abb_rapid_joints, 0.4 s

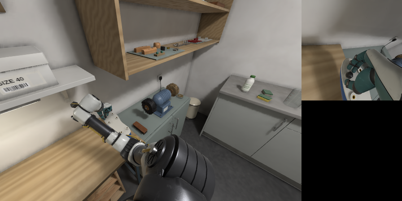R joints 31 18 92 -16 -103 53, 508 -436 1024, 0 0 -100, 41 -91 0, 24, tips 14 27 124, 24 66 126, 6 66 126, -10 41 60, -22 40 55. Torso joints 417. Base. Camera 30 -84 1535, 31 -74 -60, -92 -39 1
MoveAbsJ [30.8,18.5,91.8,-15.9,-102.9,52.7], vmax, fine, tool0;
g_MoveTo 24.4;
Set_thumb [14.3,26.8,124.2];
Set_index [23.9,66.4,125.8];
Set_middle [5.6,66.0,125.5];
Set_ring [-9.7,40.7,60.2];
Set_little [-22.0,40.5,54.5];
Set_torso [417.3];
Set_base [0.0,0.0,0.0];

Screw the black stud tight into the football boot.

MoveAbsJ [19.9,38.3,103.7,27.6,-85.9,21.6], vmax, fine, tool0;
g_MoveTo 22.9;
Set_thumb [14.6,27.7,124.2];
Set_index [24.0,65.3,125.3];
Set_middle [6.6,65.8,125.5];
Set_ring [-9.5,40.2,65.6];
Set_little [-21.6,39.7,58.6];
